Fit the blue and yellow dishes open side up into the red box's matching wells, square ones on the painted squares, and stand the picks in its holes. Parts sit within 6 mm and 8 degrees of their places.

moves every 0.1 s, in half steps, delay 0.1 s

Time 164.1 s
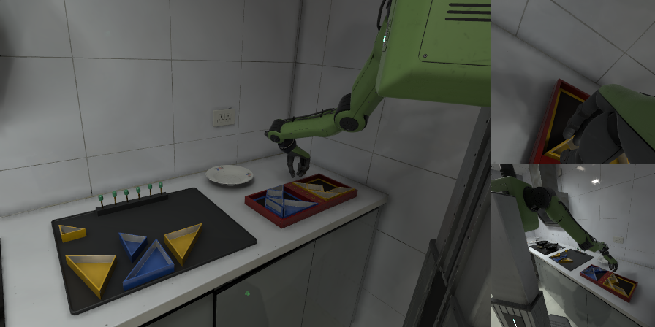C521 R558616531504600503591495542013t515533625i524561626m506561625r490540566e580540469

hold
hold
B500500502
B500500509
B500500519
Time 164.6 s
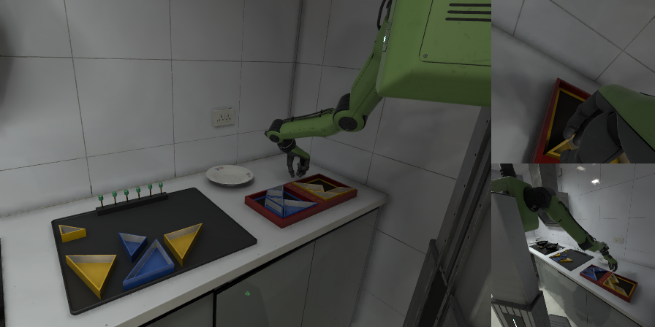C521 R558616531504600503591495542013t515533625i524561626m506561625r490540566e580540469

R497498499 B500500531
B500500541
B500500550
B500500558
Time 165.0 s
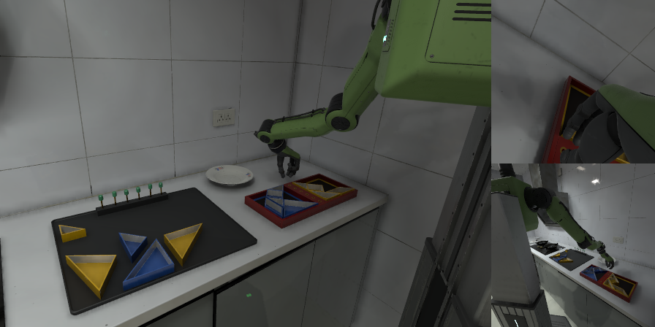C521 R545616528504600503587495549013t515533625i524561626m506561625r490540566e572540468

R499500498 B500500565
B500500571
R499500498500498500500 B500500576
R499498498 B500500580
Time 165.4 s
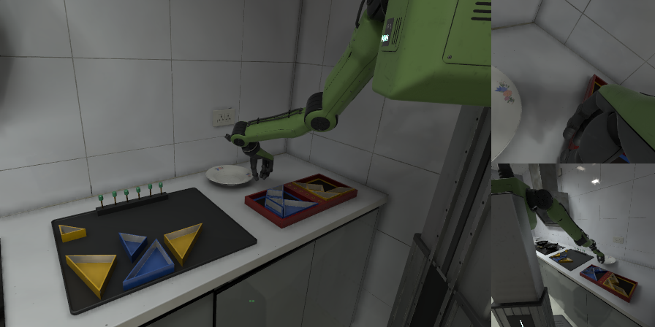C521 R513616516503600504575495566013t515533625i524561626m506561625r490540566e549540462

R499498498 B500500583
B500500584
B500500584
B500500582
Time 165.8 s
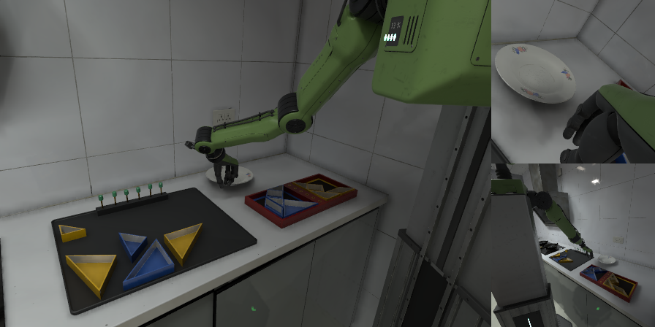C521 R484616497502600504559495581013t515533625i524561626m506561625r490540566e534540454

B500500579
B500500575
B500500569
B500500562
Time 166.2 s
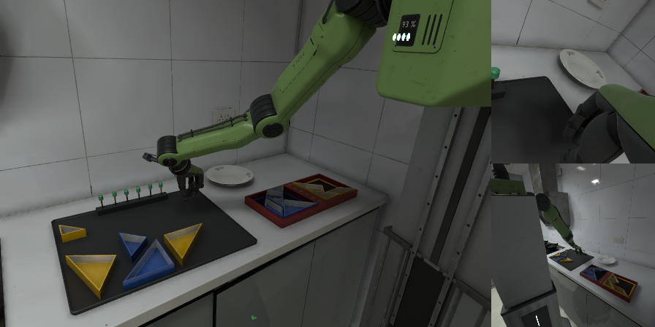C521 R456616466501600505537495593013t515533625i524561626m506561625r490540566e513540436

B500500554
R501500502 B500500546
B500500536
B500500526
